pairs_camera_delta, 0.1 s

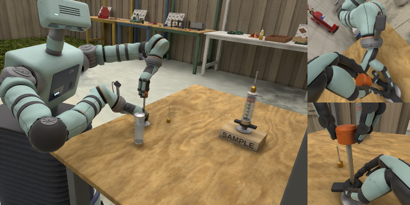R -45 58 972, 33 41 85, 86 24 -45, 13, tips 16 21 104, 16 56 106, 5 38 53. L -35 -34 939, -4 92 40, 36 -36 86, 19, tips 13 -23 104, 21 -55 106, 5 -54 105. Base. Camera 480, 5 -92 -39

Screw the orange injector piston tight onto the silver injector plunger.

R: position x=+0 y=+3 z=+2 rotation rx=-0.1 ry=-0.2 rz=+0.2 grip=-13 thumb thumb_x=-1 thumb_y=+20 thumb_z=-7 index index_x=+0 index_y=-22 index_z=-9 middle middle_x=+0 middle_y=+0 middle_z=+0 | L: position x=+0 y=+1 z=+0 rotation rx=-1.5 ry=+25.8 rz=+12.0 grip=-15 thumb thumb_x=-1 thumb_y=-10 thumb_z=-3 index index_x=-1 index_y=+6 index_z=-2 middle middle_x=+0 middle_y=+5 middle_z=-2 | base forward=+0 left=+0 turn_left=+0.0
